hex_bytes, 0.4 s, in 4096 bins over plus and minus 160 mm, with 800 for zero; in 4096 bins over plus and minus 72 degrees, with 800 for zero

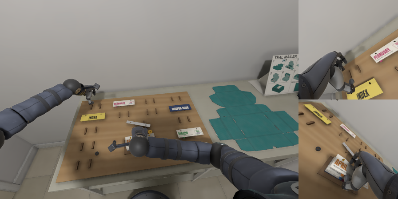R -63 622 276, 1 100 1, -14 -1 99, 24, tips 16 20 106, 16 74 108, 6 43 69, -10 41 62, -21 40 56. L -353 564 527, 1 100 0, 13 0 -99, 37, tips 15 -11 113, 15 -82 114, 6 -43 75, -10 -40 66, -22 -39 59. Base. Camera 1550, 0 73 68, 100 0 0

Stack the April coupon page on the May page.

7FB7FF8BB7FF80D800BBB8007E080B8028208098008008008008008008008008008008008008008008009E7800800800800800800800800800800800800800800800800800800
